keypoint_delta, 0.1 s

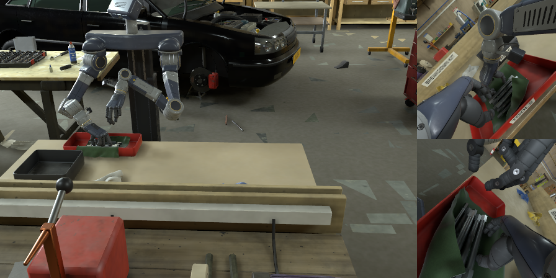R -540 901 1814, -1 100 -9, 99 -1 -17, 50, tips 14 15 124, 24 79 125, 6 80 125, -10 40 67, -22 39 60. L -488 793 1913, -2 100 -8, 29 8 95, 23, tips 15 -28 124, 24 -65 125, 6 -65 125, -10 -40 66, -21 -39 59. Base. Camera 1744, 0 43 90, 100 1 0

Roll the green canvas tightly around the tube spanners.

R501501505494499501503499500t501499500i500500500m500500500r500500500l500500500 L500500500501500505499499496t500500500r500500500l500500499
